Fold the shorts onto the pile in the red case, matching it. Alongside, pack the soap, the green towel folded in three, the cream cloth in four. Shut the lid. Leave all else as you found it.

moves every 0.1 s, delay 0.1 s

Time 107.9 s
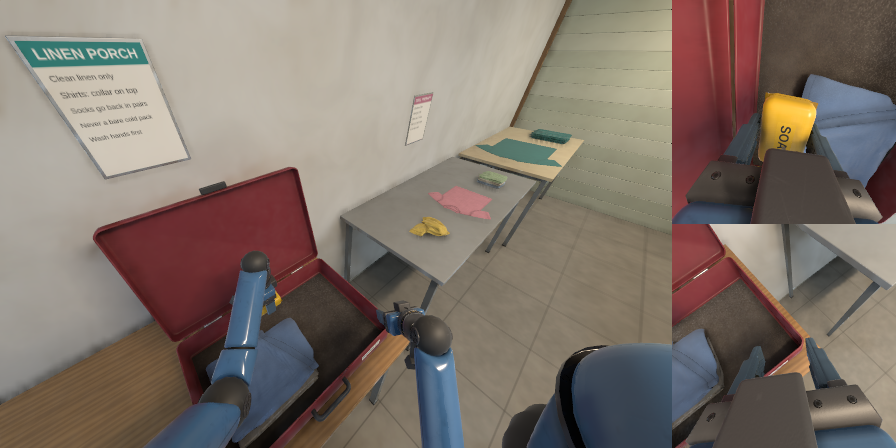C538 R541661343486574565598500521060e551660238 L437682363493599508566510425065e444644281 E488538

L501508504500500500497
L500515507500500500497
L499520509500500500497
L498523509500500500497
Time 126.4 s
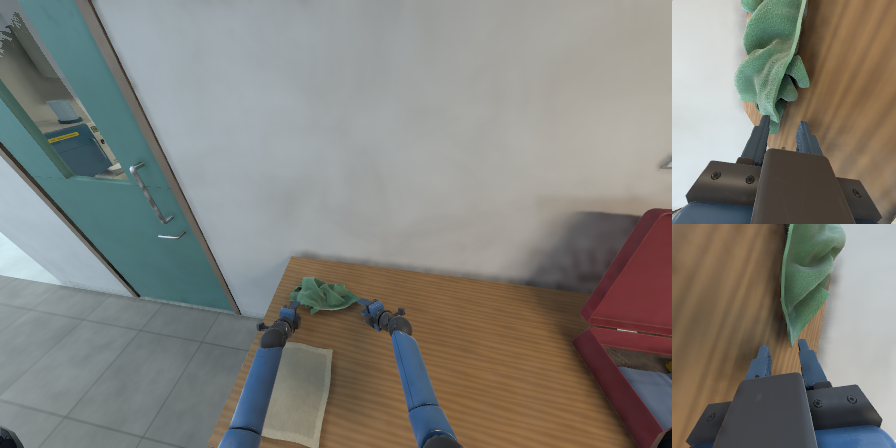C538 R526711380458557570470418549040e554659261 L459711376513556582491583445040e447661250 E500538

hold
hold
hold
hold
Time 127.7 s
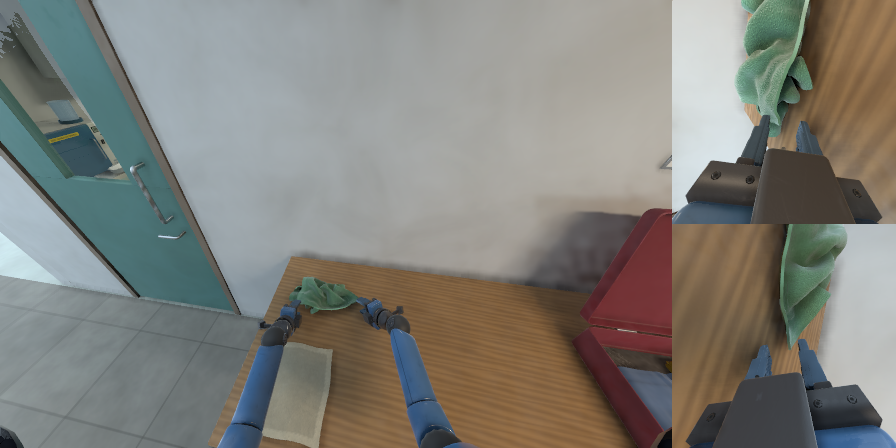C538 R524712383457557570471418549040e553658265 L460711379513555582491583445036e448660254 E500538

R491503515 L503503515
R492502514 L502502514
R493502512 L502501512
R494501509 L502500510
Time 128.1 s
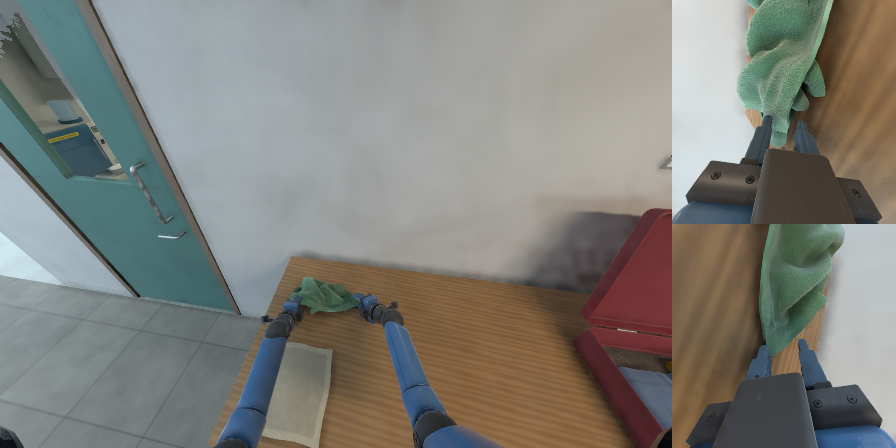C538 R520713389457557570471418549040e552655272 L461712385513555582491583445034e448659261 E500538

R495501507 L501501508
hold
R499500501
R500500500 L500500500
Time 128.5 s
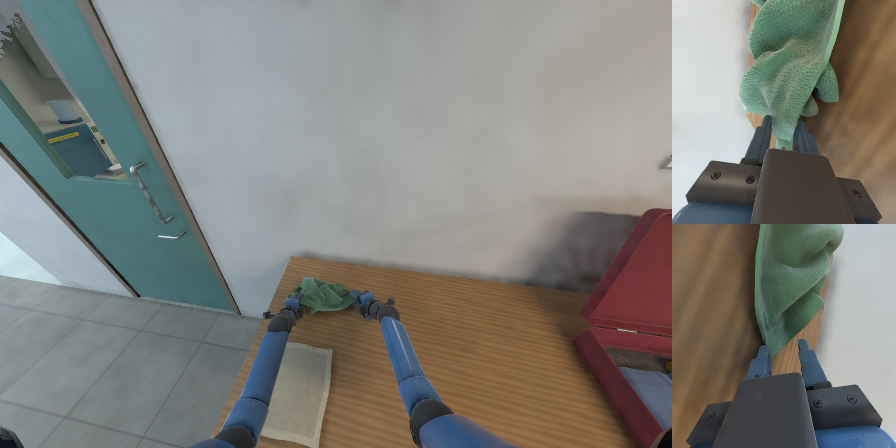C538 R519713391457557570471418549040e551654275 L461712388513555582491583445034e448658263 E500538

R500500500500500500460 L500500500500500500490
L500500500500500500490
L500501500500500500490
hold
L500500500500500500490
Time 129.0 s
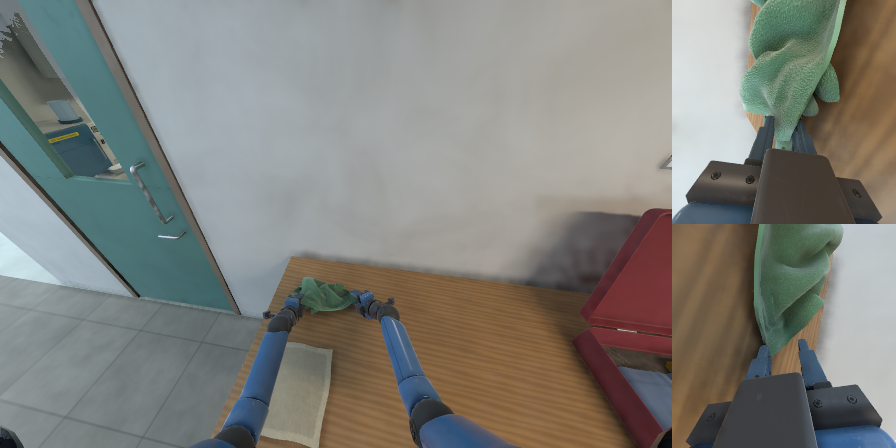C538 R519713391457557570471418549027e551654275 L461712388513556582491583445024e448658263 E500538

L500500500500500500490
L500501500500500500490
hold
L500500500500500500490
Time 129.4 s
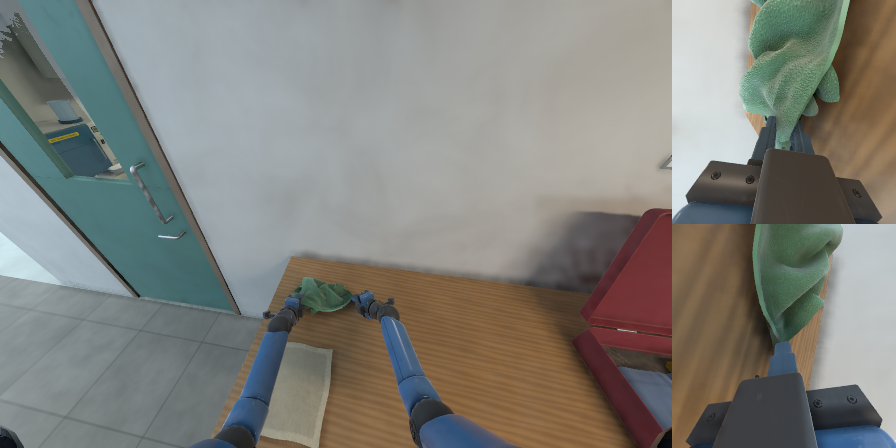C538 R519713392457557570471418549000e551654275 L461712388513556582491583445016e448658263 E500538

L500500499500500500492
L500501499500500500492
L500501500500500500492
L500501500500500500495
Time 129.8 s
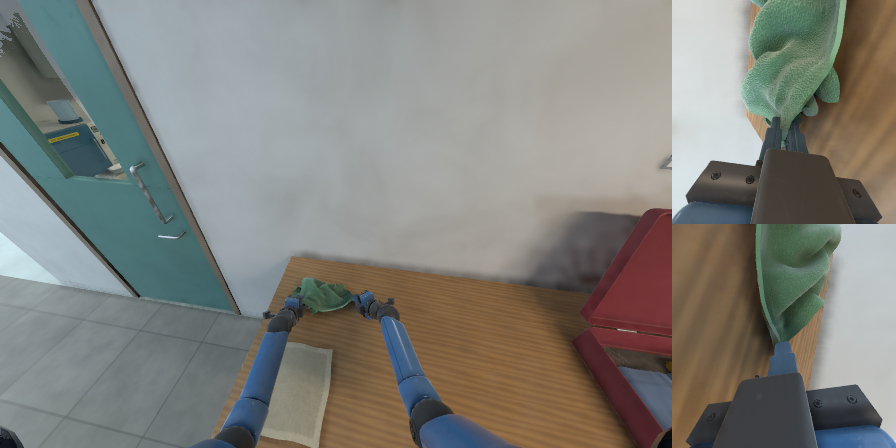C538 R519713392457557570471418549000e551654275 L461712388513556582491583445011e448658263 E500538

L500501500500500500495
L500501500500500500495
L500500500500500500495
hold
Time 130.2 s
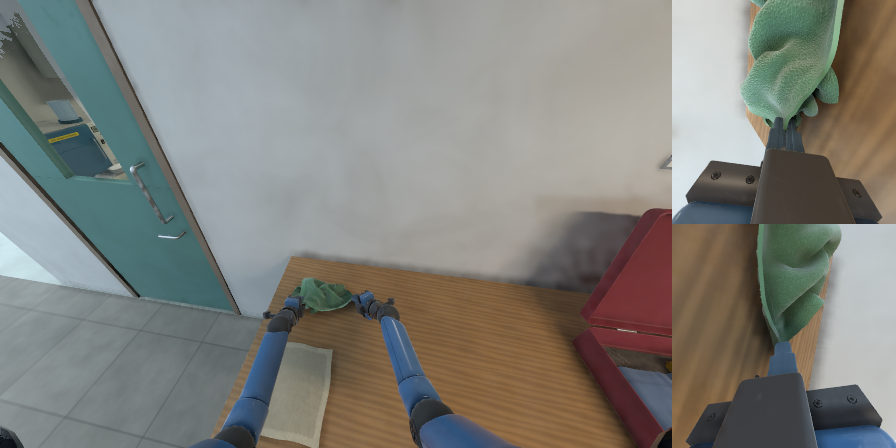C538 R519713391457557570471418549000e551654275 L461712388513556582491583445005e448658263 E500538

hold
hold
L500501500500500500490
R500501499500500500510 L500501500500500500511
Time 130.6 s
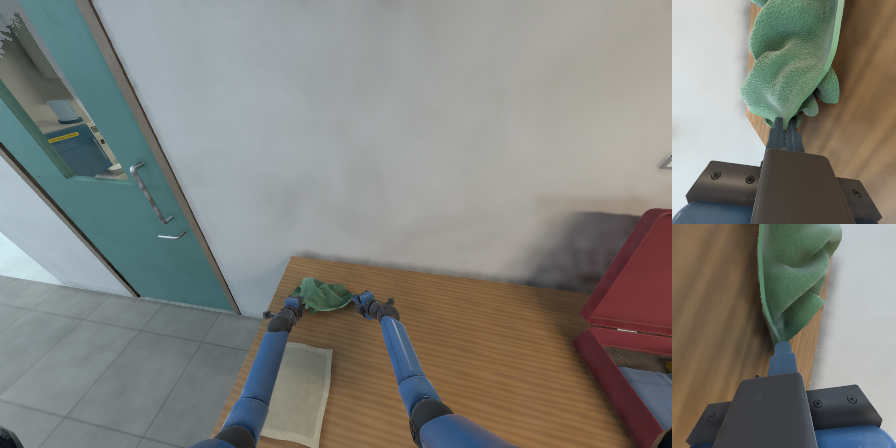C538 R519713391457557570471418549000e551654275 L461712388513556582491583445005e448658263 E500538

R502500497
R503499495500500500524
R505498492 L500500499
R507498488500500500525 L500498498
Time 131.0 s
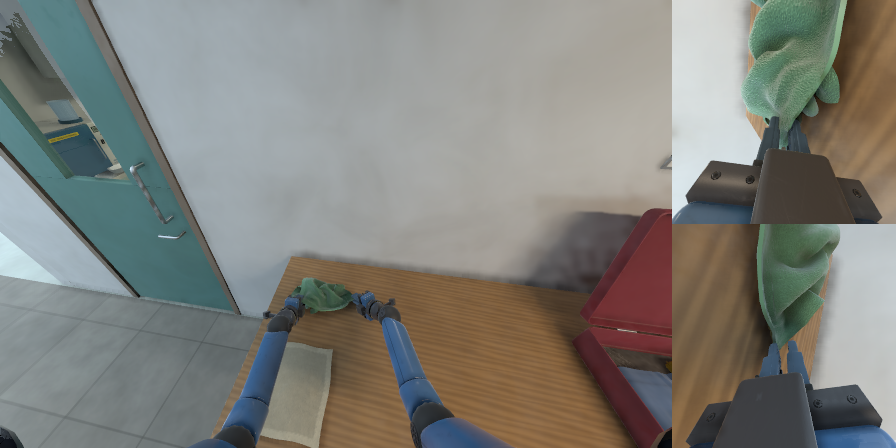C538 R520712389457557570471418549024e552655272 L461712388513556582491583445016e448658263 E500538

R508497487 L500497498
R508497487500500500506 L500498498
R507497487 L500499498
R506498488 L500499499500499500492
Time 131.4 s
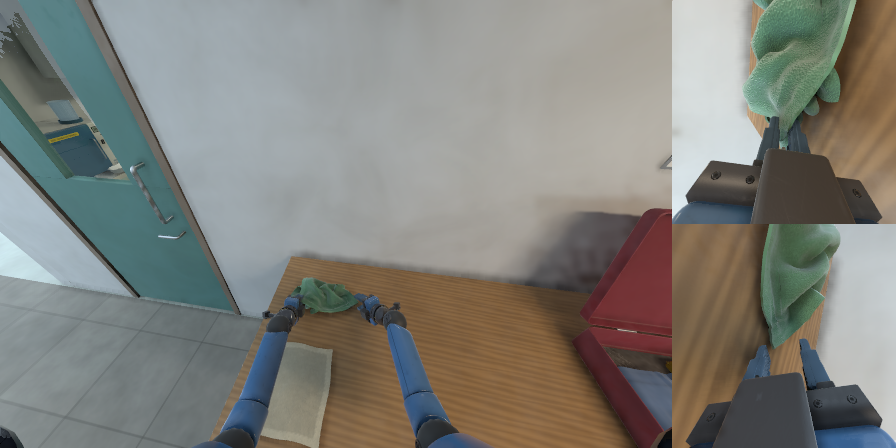C538 R524711384457557570471418549044e553658265 L461711388513556582491583445016e448658262 E500538

R505499491 L500499500500499500492
R504499494 L500500500500500500492
R503499496
R502500497
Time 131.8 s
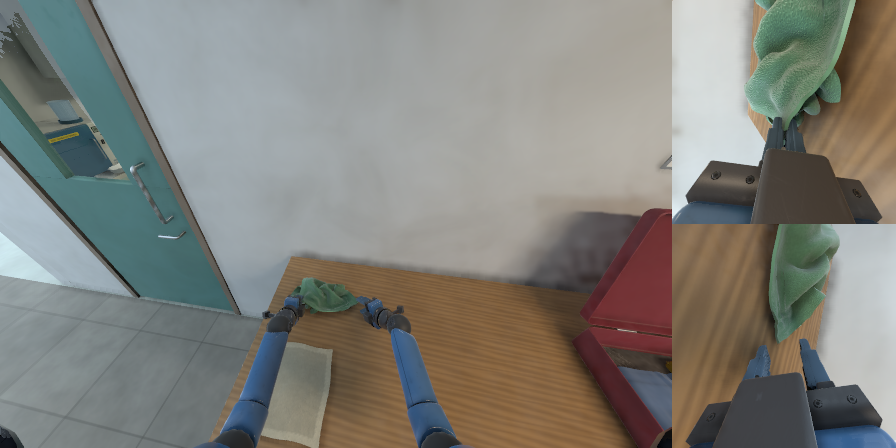C538 R525710381457557570471418549044e554659262 L461710388512556582492583445007e448658262 E500538

L500501500500500500495
hold
hold
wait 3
R500500500e500505499 Le500505499
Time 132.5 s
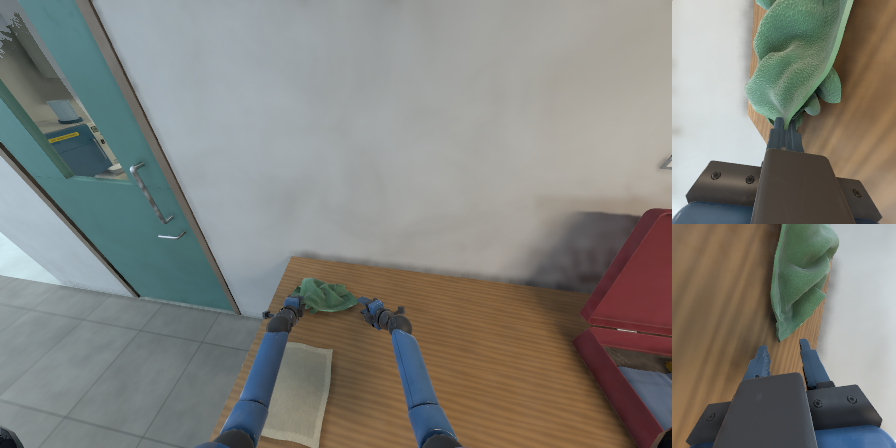C538 R526710380457557570471418549044e554659261 L461711388512555582492583445004e448658262 E500538

Re500509498 L500500500e500509498
Re500512498 Le500512497
Re500514498 L500499500e500514497
Re500517497 Le500517497
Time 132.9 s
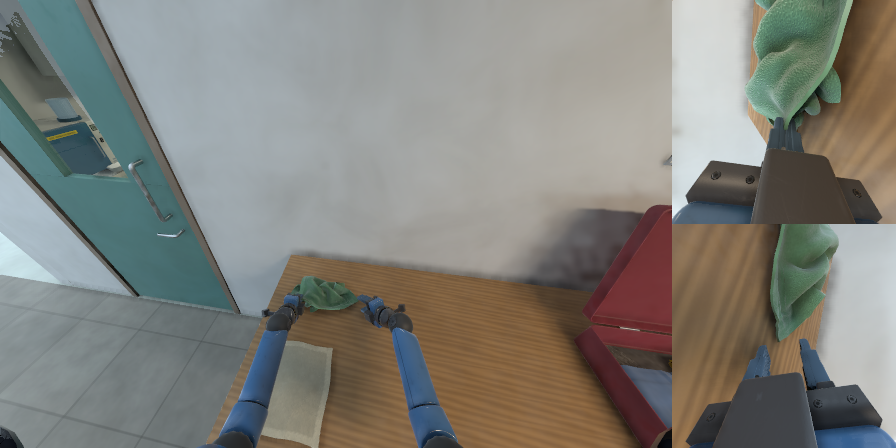C538 R526705380457557570471418549044e554659260 L461706388512555582492583445004e448659261 E500538

Re500519498 Le500519497
Re500520498 Le500520498
Re500520499 Le500520498
Re500520499 Le500520499
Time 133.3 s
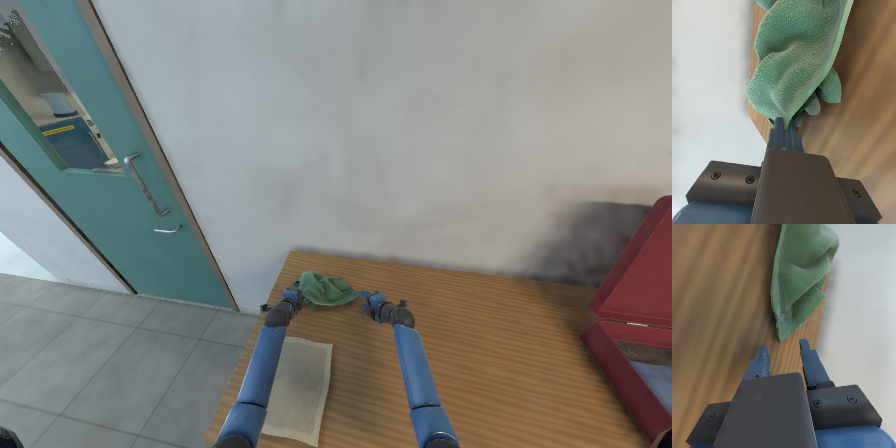C538 R526697380457557570471418549044e554659259 L461697388512555582492583445004e448659260 E500538

Re500520500 Le500520500
Re500520501 Le500520500
Re500520501 L500501500e500520501
Re500518502 Le500518501
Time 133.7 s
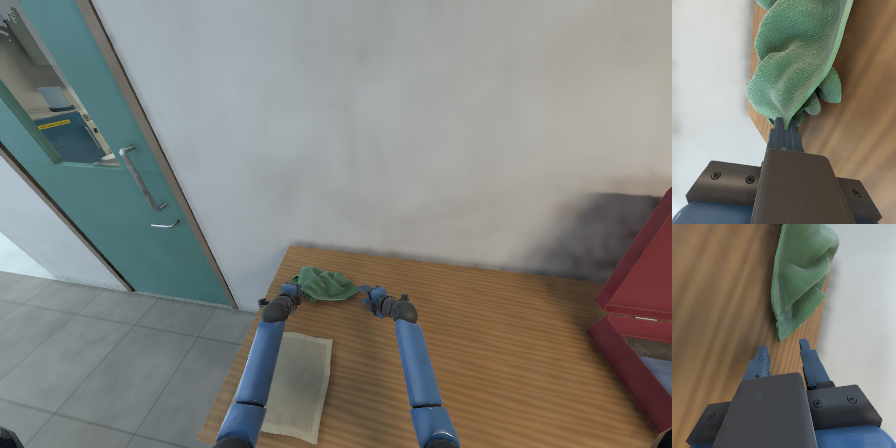C538 R526688380457557570471418549044e554659259 L461689388512556582492583445004e448659259 E500538

Re500514502 Le500514502
R500501500e500510501 L500501500e500510502
Re500508501 Le500508501
hold
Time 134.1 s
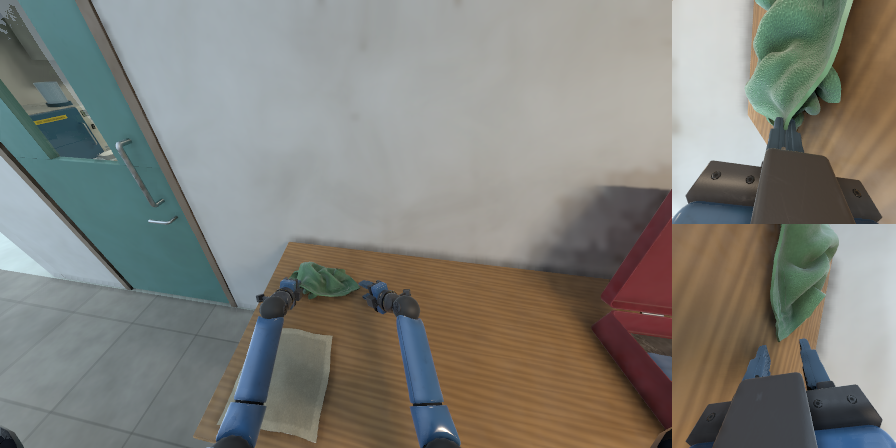C538 R526683380457557570471418549044e554659260 L461683388512555582492583445004e448659260 E500538

hold
hold
hold
R499499501496500498500
R498497502493501496500
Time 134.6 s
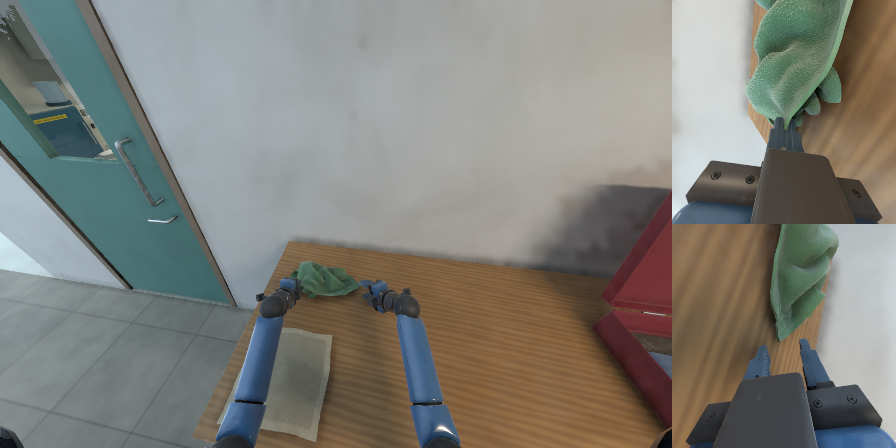C538 R526683380458558570470419550044e554659261 L461683388512555582492583445004e448659260 E500538

R497496503491501494500
R497497503490501494500
R496498504489501494500
R496499504489501494500
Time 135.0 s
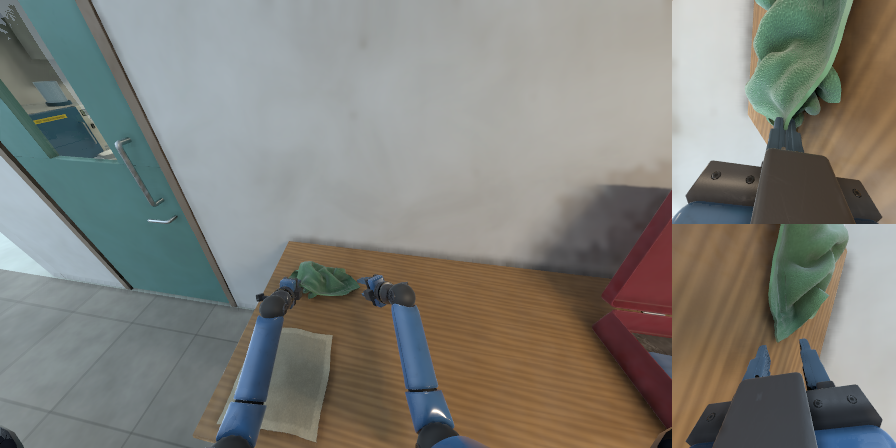C538 R524681382464570561465429561044e552656269 L461683388512555582492583445004e448659260 E500538

R496498505488501493500
R496499505487502492503
R496500506486502492500
R495501505486502493500
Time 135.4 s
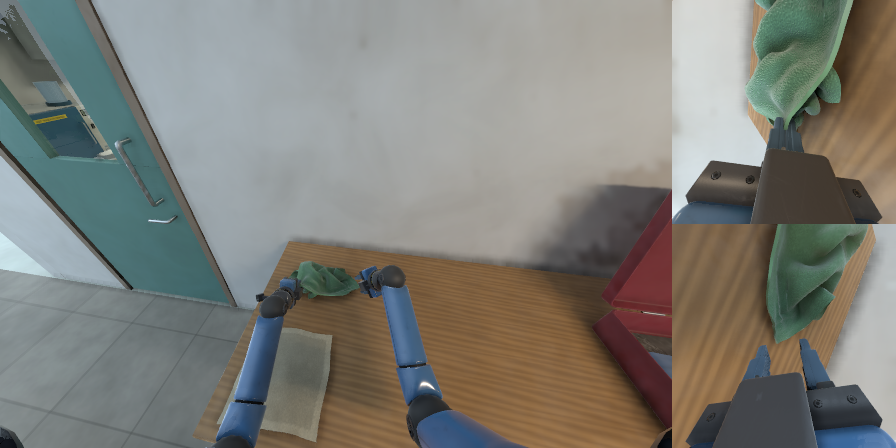C538 R522680384474584548459446574044e548651281 L461683388512555582492583445004e448659260 E500538

R495502505486501493500
R494503506487501493500
R494504506487502493500
R495505505488501494500
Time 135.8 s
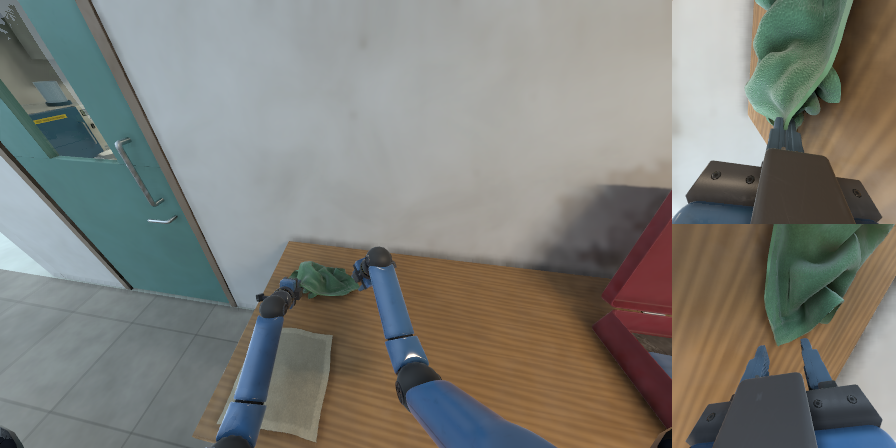C538 R520681387485594530456467584047e543642294 L461683388512555582492583445004e448659260 E500538

R495505505489501495500
R496506505490501495500
R495506505491501495500
R496505504492501495500
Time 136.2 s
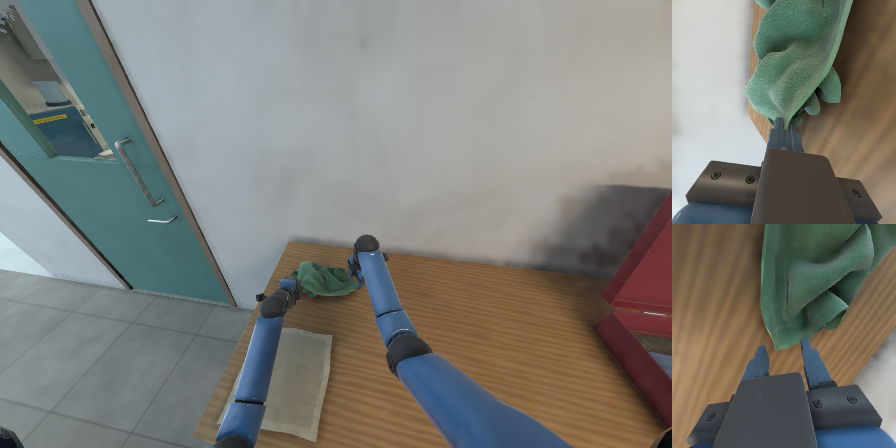C538 R518683389493599514456485588047e539632304 L461683388512555582492583445004e448659260 E500538

R497503502495501497500
hold
hold
hold
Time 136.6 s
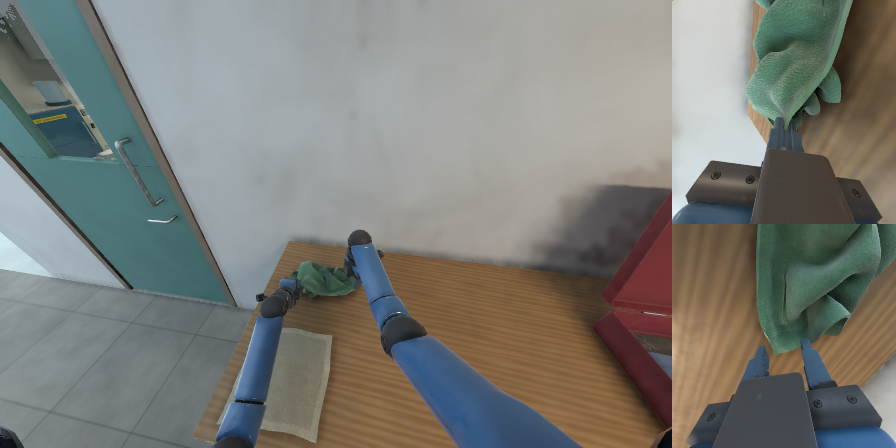C538 R517684390497600507456492590047e538629308 L461683388512555582492583445004e448659260 E500538

hold
hold
R500504499
R499511497
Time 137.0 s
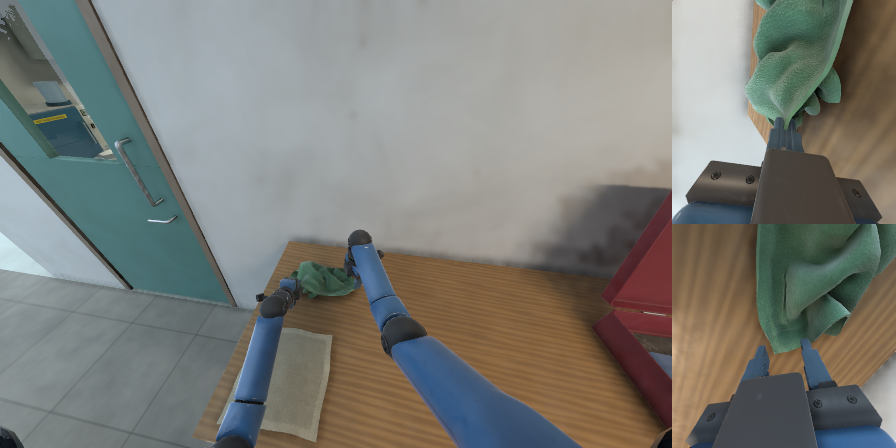C538 R517684389497600508456492590047e538629307 L461683388512555582492583445004e448659260 E500538

R499516496
R500517498
R500515500
R500511500
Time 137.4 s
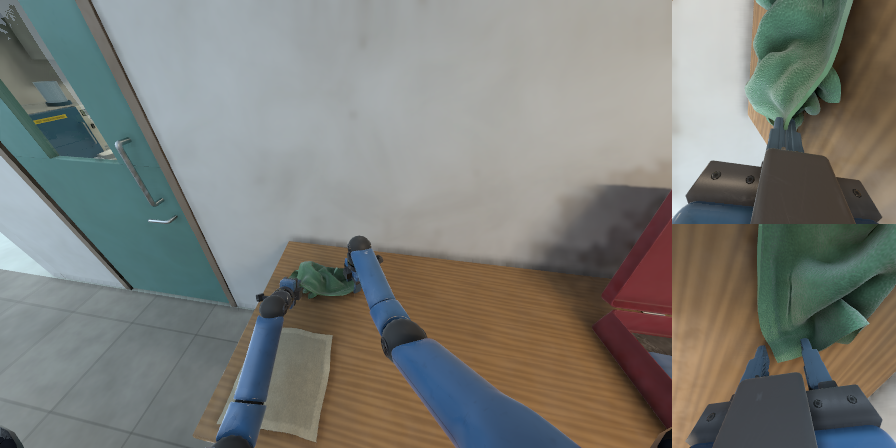C538 R517691389497600508456492590047e538630307 L461683388512555582492583445004e448659260 E500538

R500506500500500500497
R500502499500500500496
R500501499500500500509
R500502500
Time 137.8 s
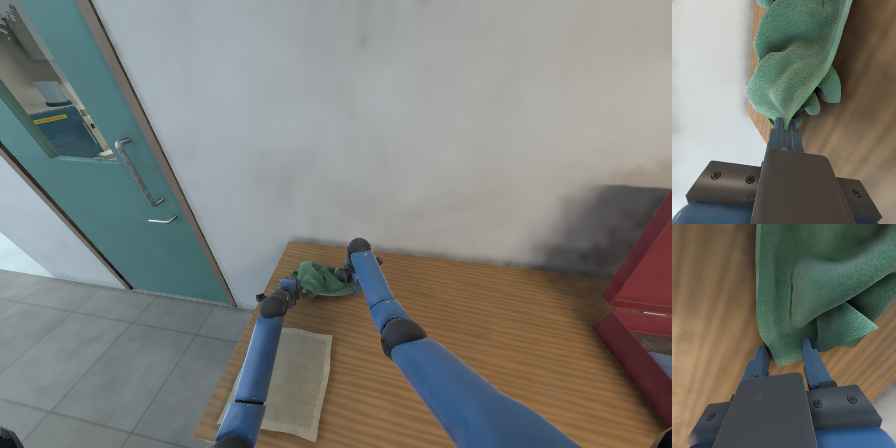C538 R517692389497600508456492590046e538630307 L461683388512555582492583445004e448659260 E500538

R500503500
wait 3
R500504499500500500490
R501504498500500500490
R501503497500500500490
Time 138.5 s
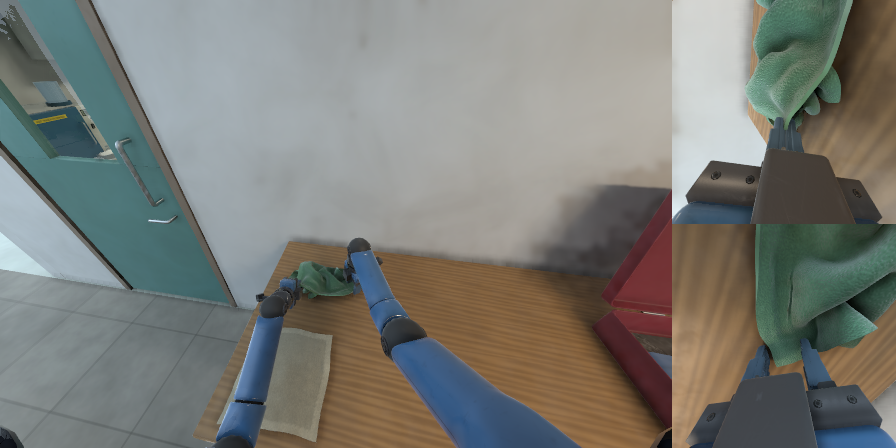C538 R517692389497600508456492590045e538630307 L461683388512555582492583445004e448659260 E500538

hold
R501503498501500500490
R501503497500500500490
R502504497500500500490
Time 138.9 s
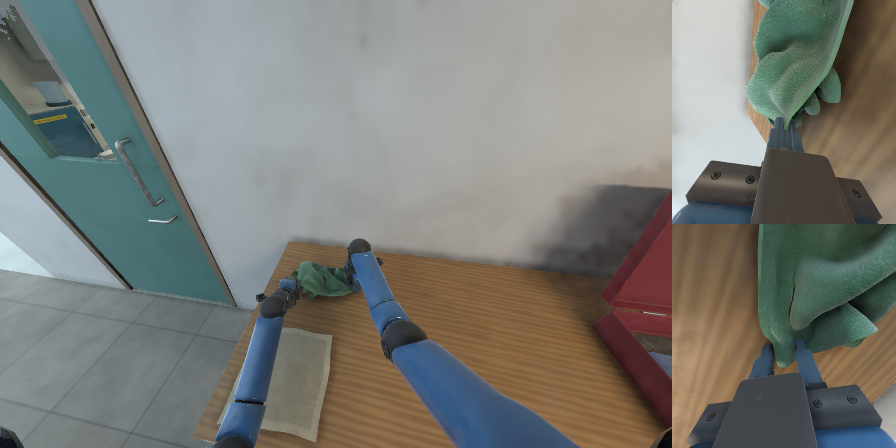C538 R517692388497600508456491589026e538631306 L461683388512555582492583445004e448659260 E500538

R502504497500500500490
R502504497499500500490
R502504497
R502504496499500500494
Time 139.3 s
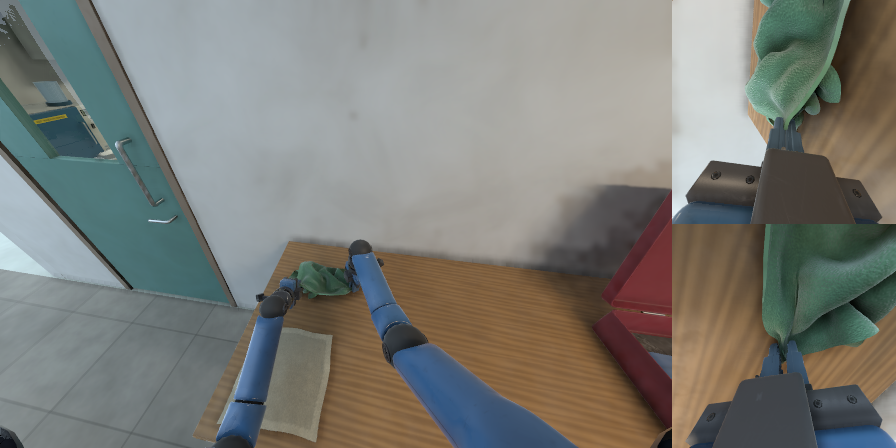C538 R517692387496600508456491589012e539632305 L461683388512555582492583445004e448659260 E500538

R502504496499500500494
hold
R501505498
hold
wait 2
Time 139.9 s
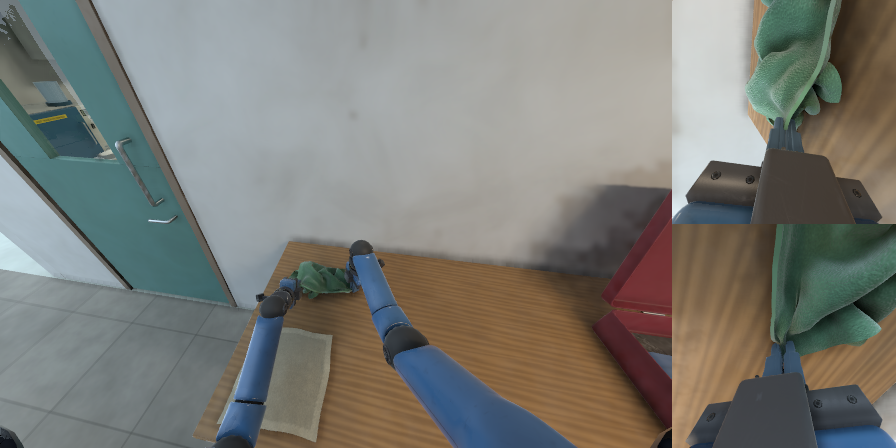C538 R518692387496600508456491589007e539633304 L461683388512555582492583445004e448659260 E500538

hold
R501503498 L500500500
R501500498e500498499 L500497500e500497501
R501495499e500492499 L500492500e500491501
R501489499e500486500 L500487500e500485501
R500483500e500481500 L500483500e500481501
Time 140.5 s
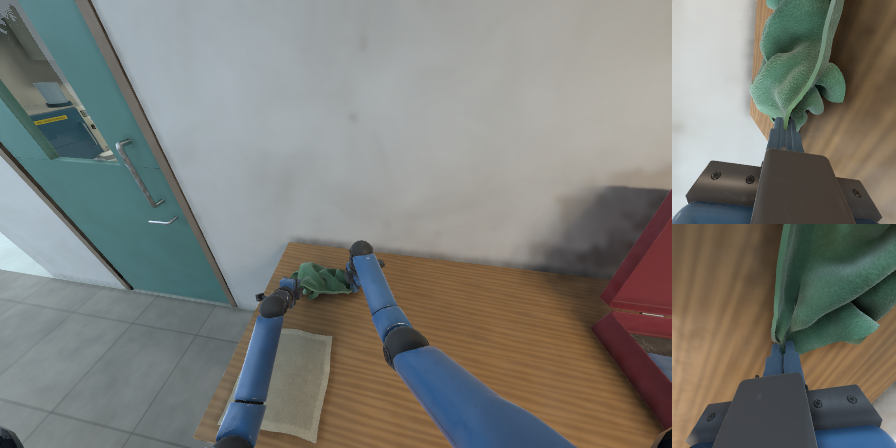C538 R518693386496600508456492589006e539633304 L461683387512556582492583445004e448659260 E500538

R500478500e500480500 L500479500e500479501
R500475500e500480500 L500475500e500479501
R500476500e500480500 L500476500e500480501
R500480500e500480500 L500480500e500480500
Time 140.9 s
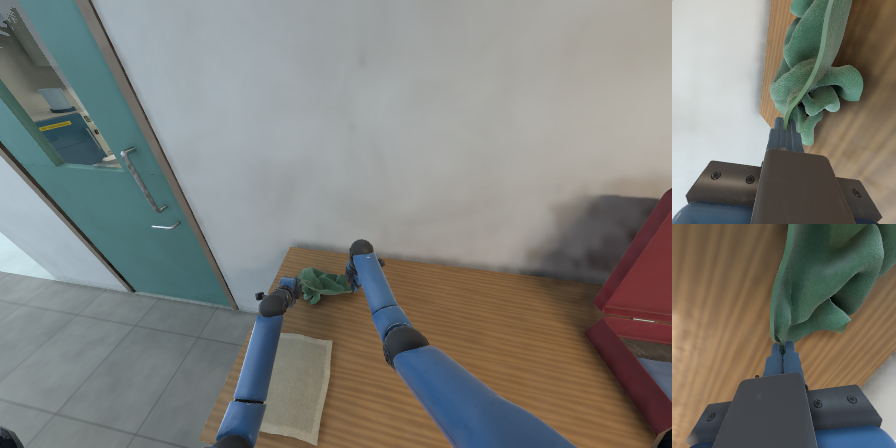C538 R518691386496600507456492589006e539633304 L461681388512555582492583445004e448659260 E500538

R500481500e500480500 L500482499e500480500
R500481500e500480499 L500481499e500480500
R500481500e500480500 L500481500e500480501
R500481500e500480499 L500481500e500480501
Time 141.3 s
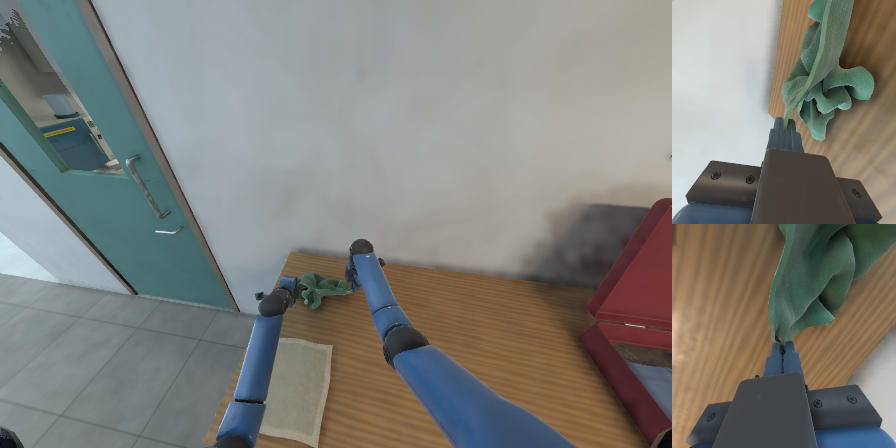C538 R518691386496600507456492589006e539633304 L461681388512555582492583445004e448659260 E500538

R500481500e500480499 L500482500e500480500
R500480500e500480499 L500481499e500480500
R500481500e500480499 L500481499e500480500
R500482499e500480499 L500481500e500480501
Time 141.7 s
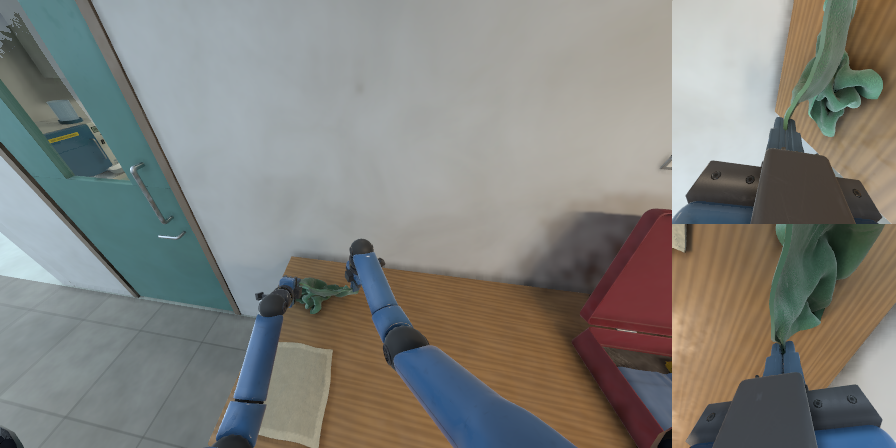C538 R518691386496600508456492589006e539633304 L461681387512555582492583445004e448659260 E500538

R500481499e500480499 L500481500e500479501
R500479500e500480500 L500479500e500479501
R500480500e500480500 L500480499e500480500
R500481500e500480500 L500481500e500480500
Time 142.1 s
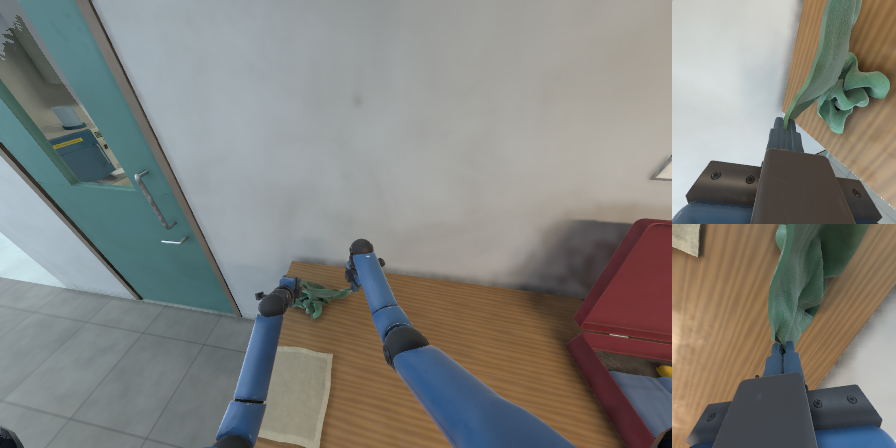C538 R518691386496600508456492589006e539633304 L461681388512555582492583445004e448659260 E500538

R500482500e500480500 L500482500e500480501
R500482500e500480500 L500482500e500480501
R500482500e500481499 L500482499e500480500
R500481500e500481499 L500481499e500480500
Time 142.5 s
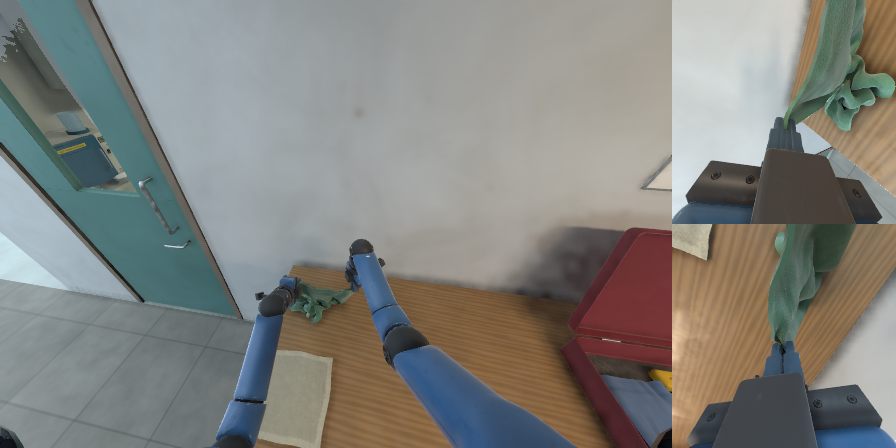C538 R518691386496600507456492589006e539633304 L461682388512556582492583445004e448659260 E500538

R500481499e500481499 L500480500e500480501
R500480499e500480499 L500480500e500480501
R500481500e500480500 L500481500e500480501
R500482500e500480500 L500482499e500480500
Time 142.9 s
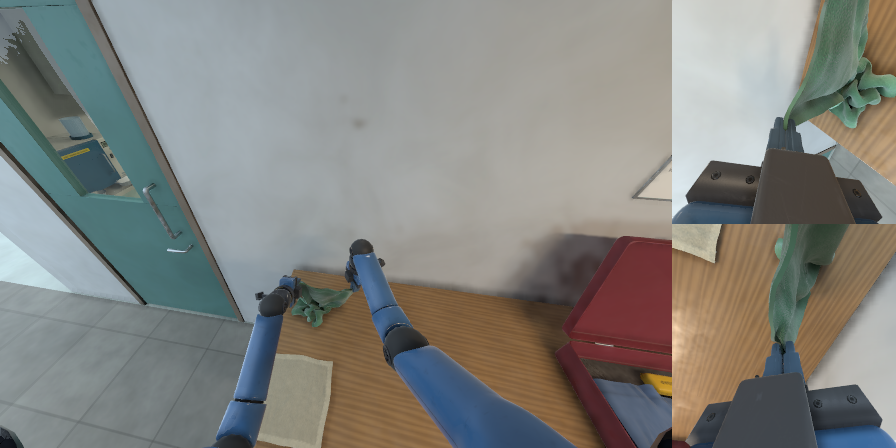C538 R518691386496600507456492589006e539633304 L461681388512556582492583445004e448659260 E500538

R500484500e500480500 L500484499e500480500
R500488500e500482500 L500489500e500481500
R500493500e500489500 L500494500e500488500
hold
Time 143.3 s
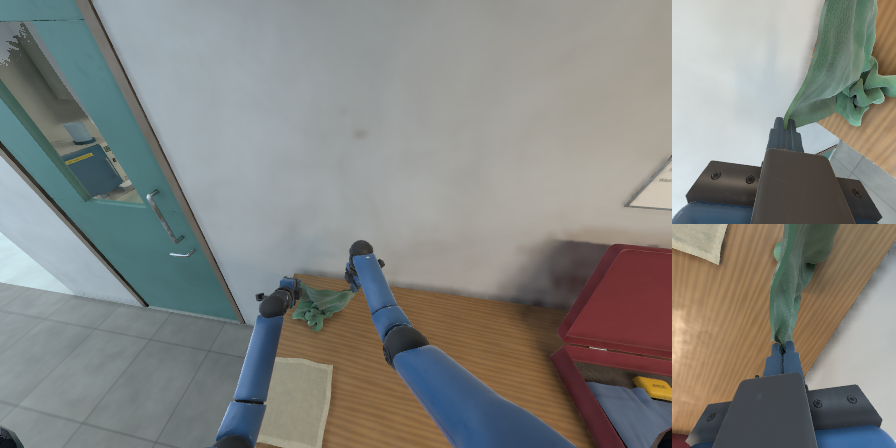C538 R518693386496600508456492589006e539633304 L461683388512555582492583445004e448659260 E500538

hold
hold
hold
hold
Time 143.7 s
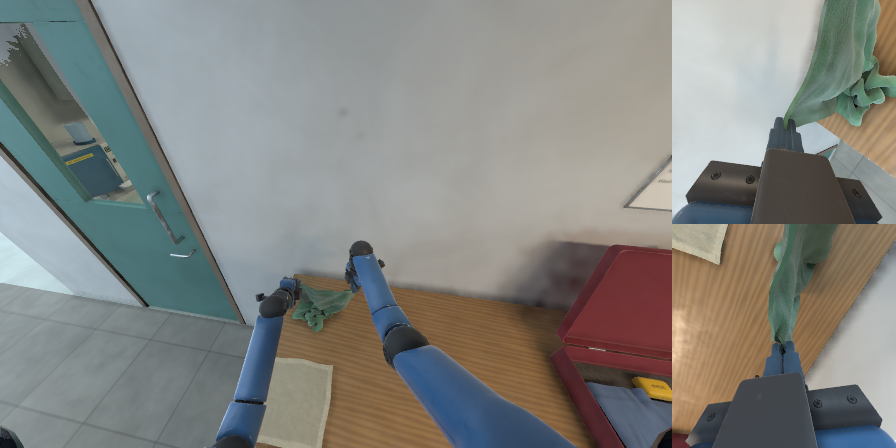C538 R518693386496600507456492589006e539633304 L461683388512556582492583445004e448659260 E500538

hold
R501493498504503501500 L501495499499500500500
R501485497507506502500 L501489498
R502482496508507502500 L501486498499500500500
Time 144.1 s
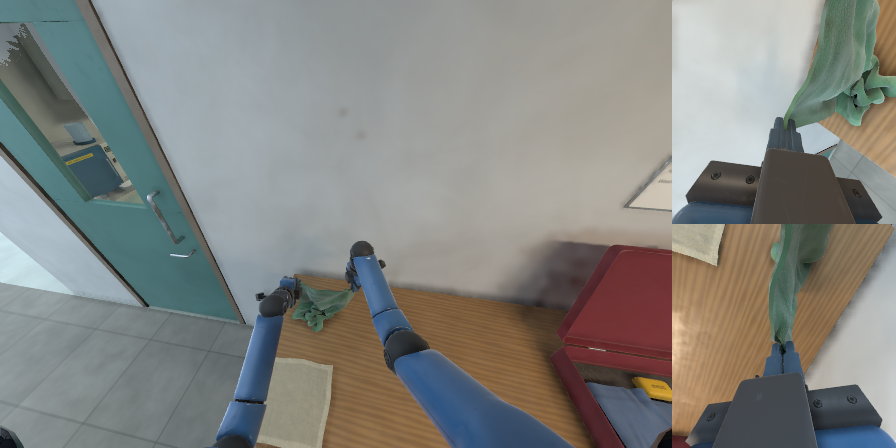C538 R518689385495599513460486591006e540637300 L461681387512556582492583444004e448659260 E500538

R502481496508507502500 L501485498
R502479495509507503500 L500484497499501501500
R501477495510508503500 L500482497498501501500
R501475495510509503500 L500480498
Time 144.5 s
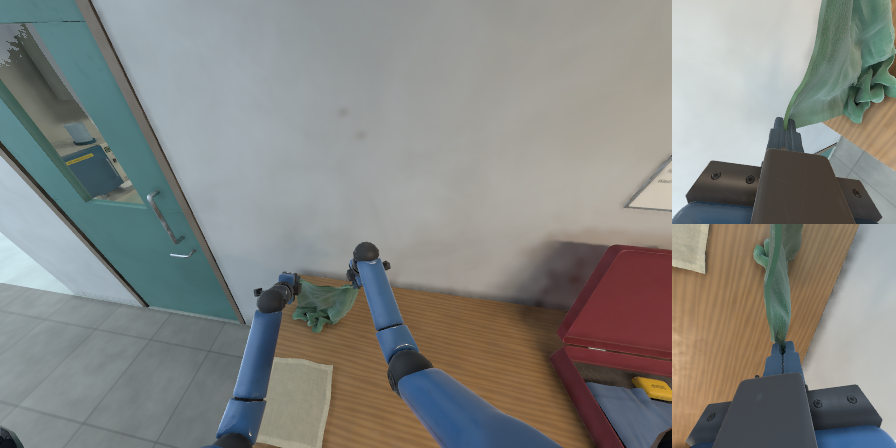C538 R519680384493596527471472592006e541643292 L461674386513558581491582443004e448659261 E500538

R501473494511509503500 L501478497499500500500
R502470493511509503500 L501476496498500500500
R502469492512509503500 L500475496
R502467492513509502500 L500473496
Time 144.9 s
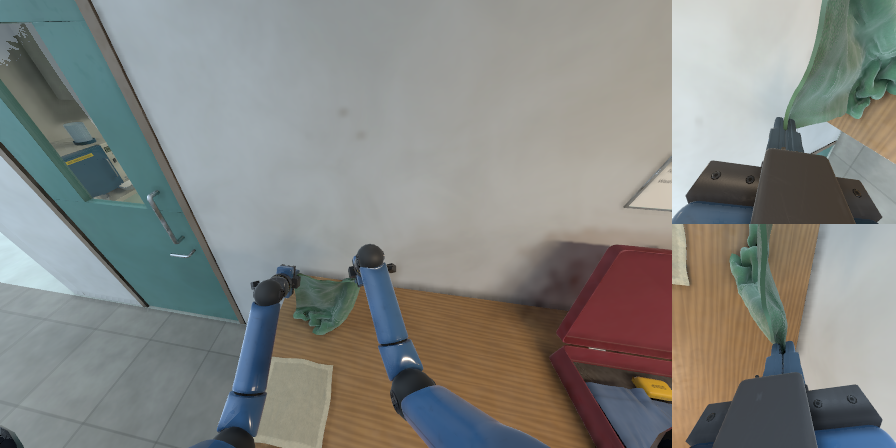C538 R520667381494590544485456588006e542648285 L462663385513559580491581442004e449658264 E500538

R502466491513509501500 L500471496499500500500
R502466491512509500500 L500470496498500501500
R502467491511509500500 L500471495
R502468491511509500500 L500471496499500500500
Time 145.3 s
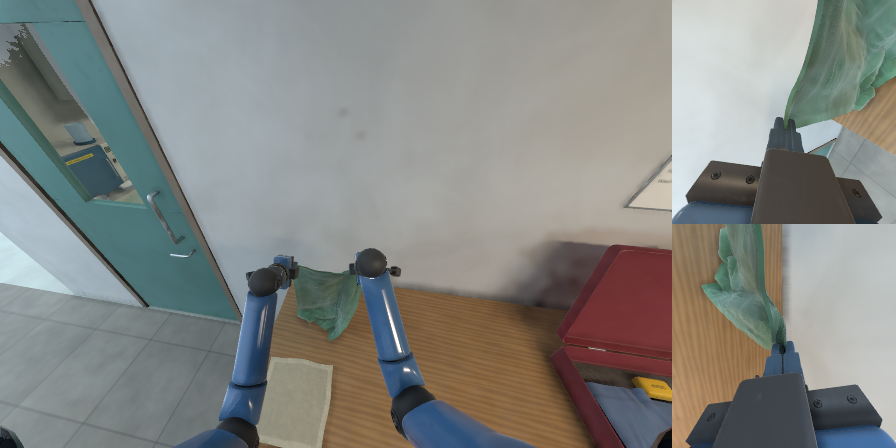C538 R521651377500580560497440580006e541651280 L462650383512560579490580440004e449656269 E500538

R502469490511508500500 L500472496
R502470490510507500500 L500472496499500500500
R501471491509507500500 L500473495
R501472491509507500500 L500474495
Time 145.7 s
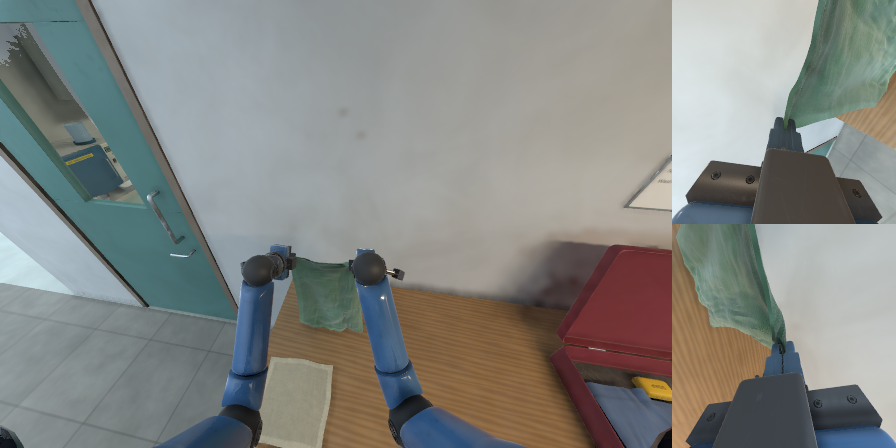C538 R522638372507570571506429570006e539652277 L461637381512561578491579440004e450654275 E500538

R501475492508506500500 L500477496499500500500
R501486495505504500500 L500487498
R500496499 L500496500
R500500500
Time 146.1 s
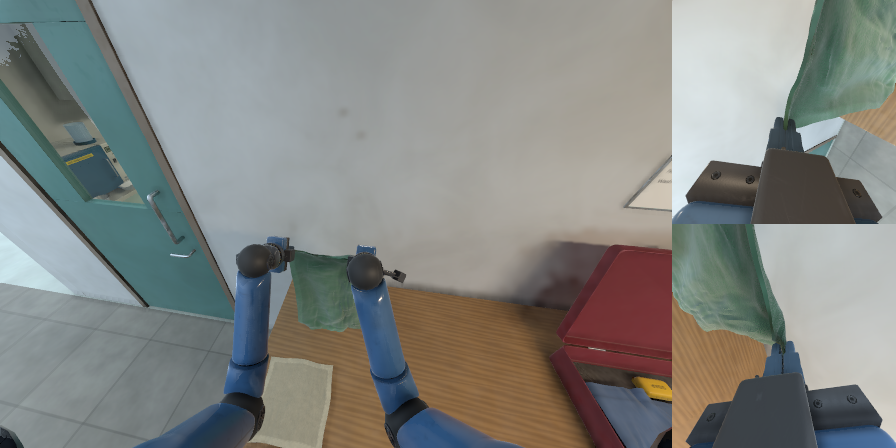C538 R522631370512564576510423564006e538652276 L462631380512562578491579439004e450652279 E500538

hold
hold
hold
R500501500501500500500
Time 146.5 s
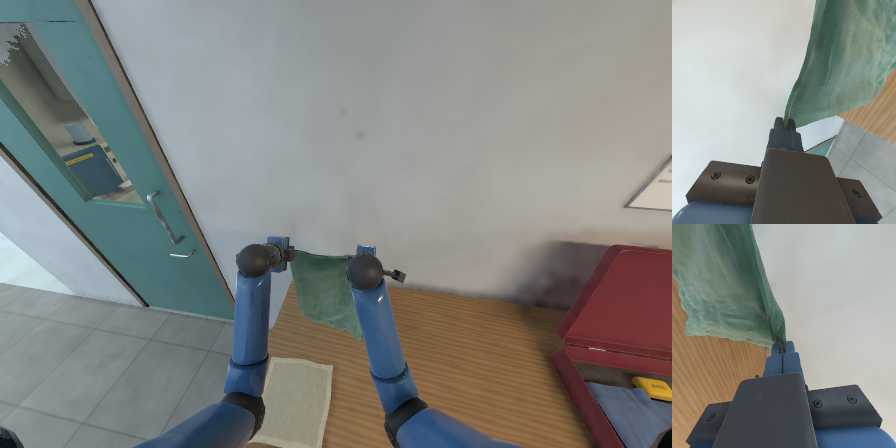C538 R522631370512564576510424564006e538652276 L461631380512562578491579439004e450652279 E500538

hold
hold
hold
hold
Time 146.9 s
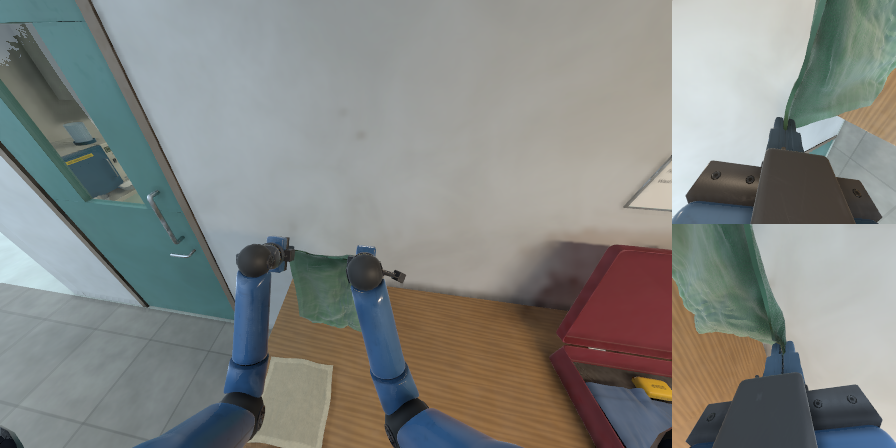C538 R522631370512564576510423563006e538652276 L461631380512562578491579439004e450652279 E500538

hold
hold
hold
hold
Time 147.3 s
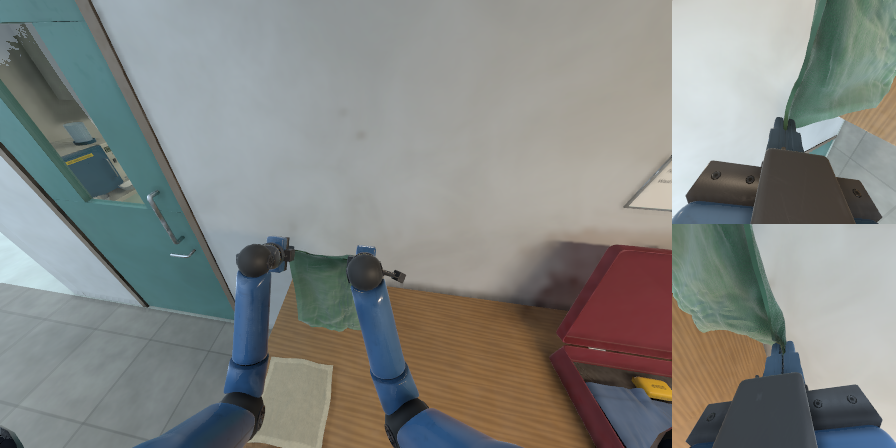C538 R522631370512564576510423563006e538652276 L461631380512562578491579439004e450652279 E500538

hold
hold
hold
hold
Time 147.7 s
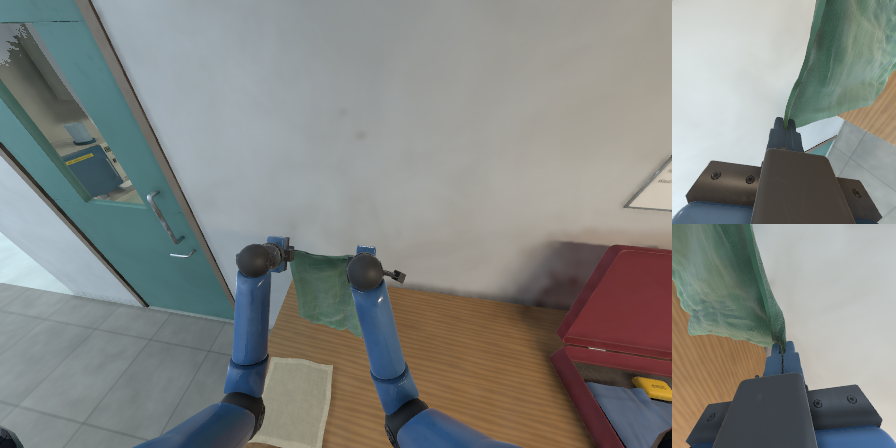C538 R522631370512564576510423563006e538652276 L461631380512562578491579439004e450652279 E500538

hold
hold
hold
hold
